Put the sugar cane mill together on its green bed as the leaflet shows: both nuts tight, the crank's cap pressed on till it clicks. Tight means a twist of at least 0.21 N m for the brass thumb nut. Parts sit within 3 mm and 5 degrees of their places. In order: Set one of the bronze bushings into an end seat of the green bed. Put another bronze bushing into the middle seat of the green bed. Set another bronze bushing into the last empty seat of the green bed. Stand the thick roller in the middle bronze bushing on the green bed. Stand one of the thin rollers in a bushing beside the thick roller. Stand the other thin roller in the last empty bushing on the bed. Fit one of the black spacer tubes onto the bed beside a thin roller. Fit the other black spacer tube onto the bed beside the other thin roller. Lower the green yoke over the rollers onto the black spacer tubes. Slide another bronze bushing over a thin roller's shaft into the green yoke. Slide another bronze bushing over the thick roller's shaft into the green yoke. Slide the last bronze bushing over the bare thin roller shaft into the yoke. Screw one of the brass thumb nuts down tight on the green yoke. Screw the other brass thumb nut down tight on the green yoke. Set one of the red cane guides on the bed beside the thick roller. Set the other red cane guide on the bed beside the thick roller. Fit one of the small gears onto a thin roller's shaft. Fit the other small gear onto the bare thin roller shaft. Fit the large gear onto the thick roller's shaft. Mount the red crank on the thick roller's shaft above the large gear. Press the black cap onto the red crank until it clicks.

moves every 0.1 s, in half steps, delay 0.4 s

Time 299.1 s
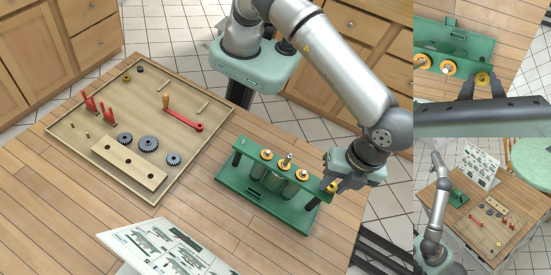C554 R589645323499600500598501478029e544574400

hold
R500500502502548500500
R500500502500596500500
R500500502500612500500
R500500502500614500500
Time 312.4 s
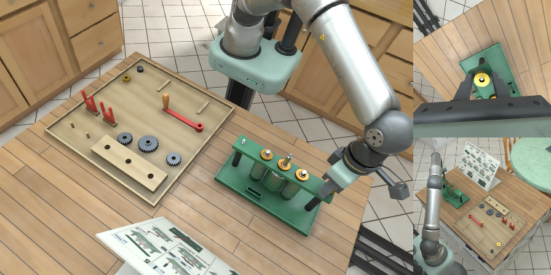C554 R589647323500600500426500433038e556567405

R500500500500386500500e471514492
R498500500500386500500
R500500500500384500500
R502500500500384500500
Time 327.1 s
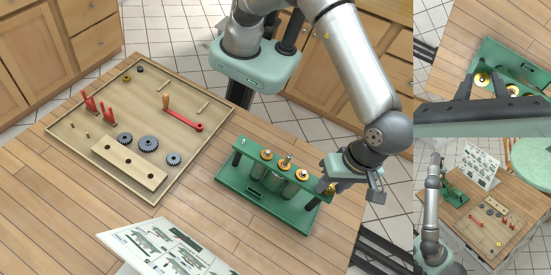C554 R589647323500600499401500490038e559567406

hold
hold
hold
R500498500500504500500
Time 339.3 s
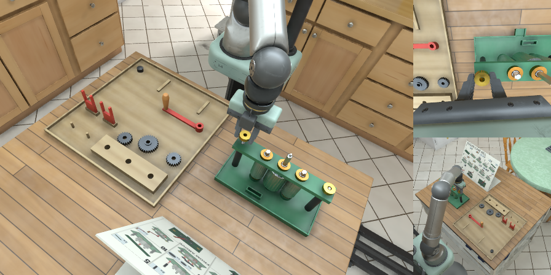C554 R539643355500600501588500452029e531543435

R501504494
R499506496
R500508500498500500500
R500510502
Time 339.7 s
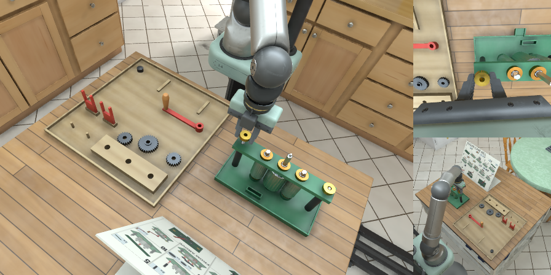C554 R539643355500600500588500452029e531543435

R500510500
R500510500
R500508500
R500504500
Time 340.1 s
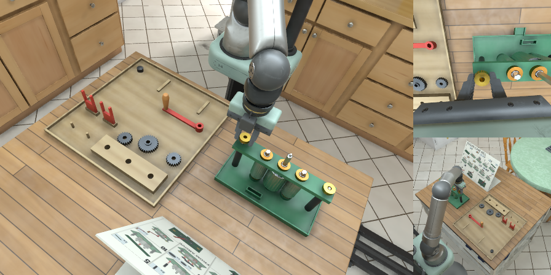C554 R539644354501600500588499452029e530543434

hold
hold
R500502500500546500500
R500502500502592500500
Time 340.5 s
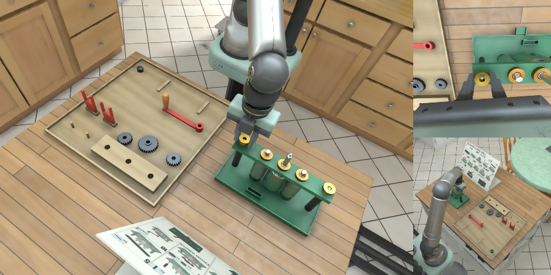C554 R539646354501600500588499452029e530544433

R500502500502608500500
R500502498502608500500
R500502498502608500500
R500502498502610500500
R500502498500610500500
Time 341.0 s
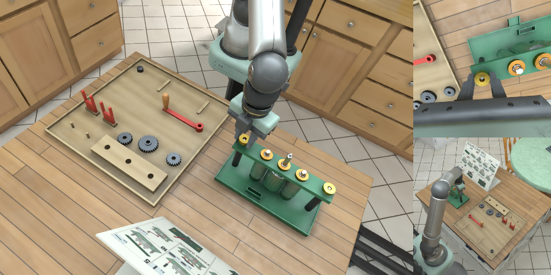C554 R539646354501600500566499425029e533543433

R501502496502610500500
R501502496502610500500
R501502496500610500500
R501502496500608500500
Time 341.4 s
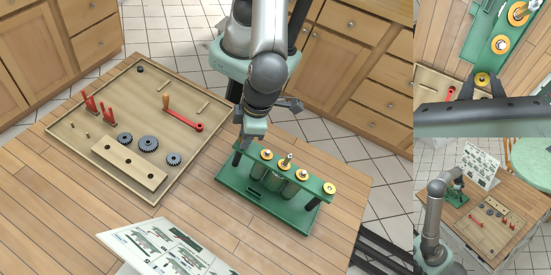C554 R539646355501600500489500401029e538542433

R501502494500608500500
R499502494500610500500
R499502494500610500500e530504494
R499502494500610500500
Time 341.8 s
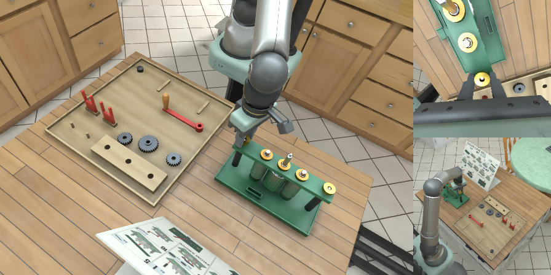C554 R539646355501600500419501441029e543542433

R499502494500610500500
R497502493500608500500
R497502495500608500500
R497502495500610502500
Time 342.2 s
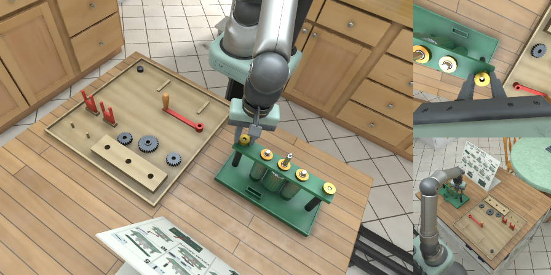C554 R539646355501600500402501520029e548542432

R497502495500610502500
R497502495500610500500
R496502497502610500500
R496502497502610500500
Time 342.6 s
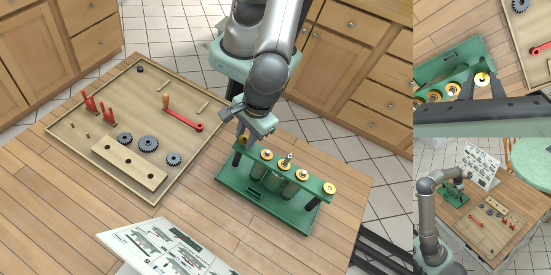C554 R540646355501600500449500586029e554543432

R496502497502610500500e536510491
R496502497502608500500
R496502499502608500500
R498502500502610500500
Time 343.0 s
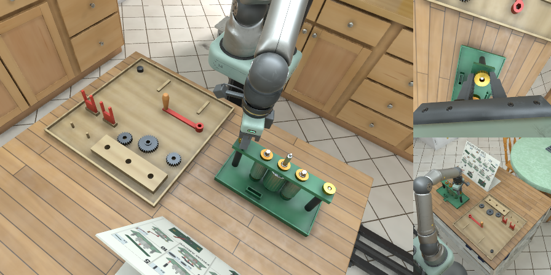C554 R540646355501600500530500595029e559544431

R498502500502602500500
R498502500502564500500
hold
hold
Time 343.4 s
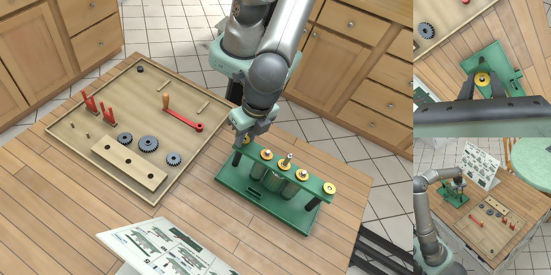C554 R540646354501600499591499542029e566545430

hold
R498502500500500500510
R498502500500500500509
hold
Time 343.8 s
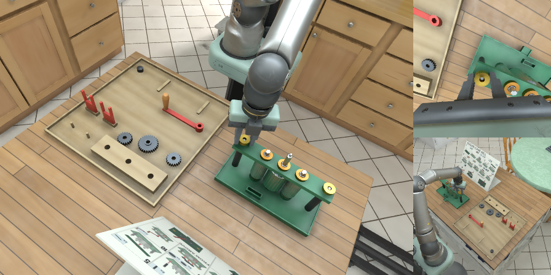C554 R539646354501600500600499494029e570547429

hold
R502500500500474500500
R502500500500426500500
R500500500500396500500
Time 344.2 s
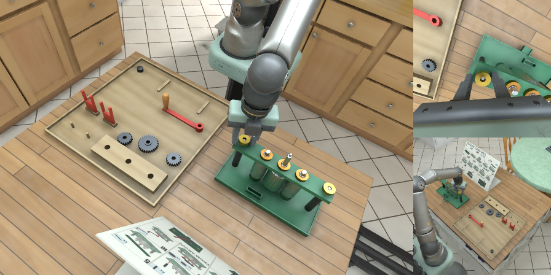C554 R539647354501600500600499494038e570547429

R498500500500388500500
R500500500498386500500
R500500500498386500500
R500500500500386500500
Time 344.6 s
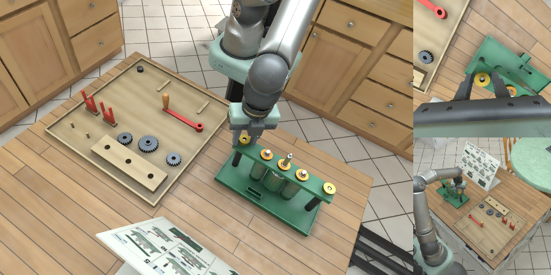C554 R539647354501600500598499520038e568546429

R500500500500386500500
R500500500498388500500
R500500500498388500500
R500500500500386500500
